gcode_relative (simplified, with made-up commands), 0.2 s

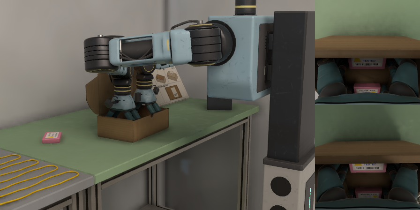R 470 -84 19, 0 -1 -100, -100 -1 0, 102, tips 19 -59 131, 19 59 131, -19 59 131, -19 -58 132. L 468 54 18, 0 1 -100, 100 1 0, 102, tips 18 59 131, 19 -60 132, -19 -59 131, -19 58 132. Base. Camera -431 1225 417, 53 -82 -20, -84 -54 0

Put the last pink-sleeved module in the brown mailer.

T1 G91 G1 X-0.5 Y0.2 Z7.4 A0.0 B0.0 C0.0 S101.3
T2 G91 G1 X-0.5 Y0.0 Z11.3 A0.0 B0.0 C0.0 S101.4
